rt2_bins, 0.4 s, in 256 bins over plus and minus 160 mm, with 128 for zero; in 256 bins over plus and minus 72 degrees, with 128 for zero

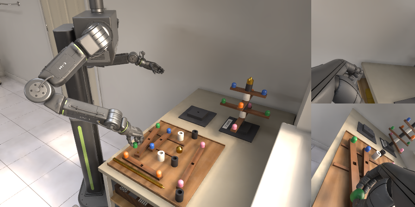R 208 -337 73, -1 0 -100, 89 46 0, 17, tips 12 24 105, 20 53 106, 5 53 105, -8 34 51, -18 33 46. L 368 259 201, 61 -61 -51, -63 -76 15, 81, tips 13 10 103, 18 -89 104, 3 -90 105, -11 -90 102, -24 -88 86. Base. Camera 257 -1151 742, 5 87 -49, 100 -6 -1

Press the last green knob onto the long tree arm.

0 135 119 131 128 128 131 251 128 131 127 128 126 127 128 127 128 128 129 126 128 129 127 128 127 128 128 128 128 0 128 128 128 128 128 128 128 128 128 128 128 128 128 128 128 128 128 128
